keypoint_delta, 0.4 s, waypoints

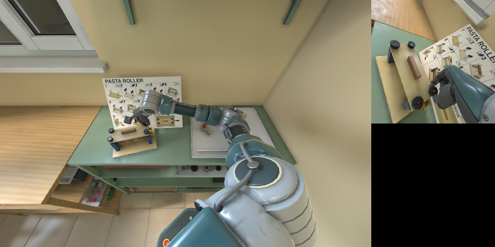R -216 502 412, 1 100 0, -77 1 64, 2, tips -3 34 121, 19 57 123, 6 45 62, -10 43 56, -22 42 51. Base. Head -39 50. Camera 619, 0 77 64, 100 0 0

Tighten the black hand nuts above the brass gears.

R501500500494500502502499497t531542477i505467479m500500500r500499500l501499500 B500500499
